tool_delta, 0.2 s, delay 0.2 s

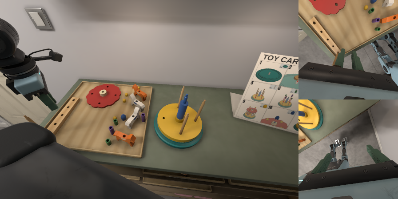R 304 125 6, 0 100 0, 92 0 -39, 110. L -323 298 270, 1 100 0, 61 0 -79, 22. Base. Head 23 46. Camera 489, 0 72 70, 100 0 0

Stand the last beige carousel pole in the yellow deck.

R500500500 L416460507500499500500 B500500500
